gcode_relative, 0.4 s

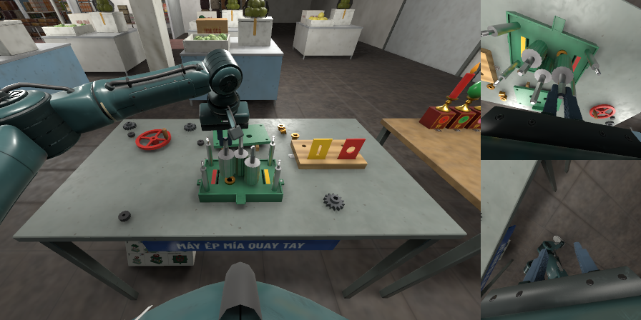R 198 -446 976, -1 0 -100, -65 -76 0, 50. L 540 42 1006, 31 4 -95, -11 99 1, 13. Base. Head 0 41. Camera 114 0 1307, 75 0 -66, 0 -100 0

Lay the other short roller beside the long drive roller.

T2 G91 G1 X2.4 Y-2.3 Z-3.3 A-0.2 B1.0 C-0.5 S0.4
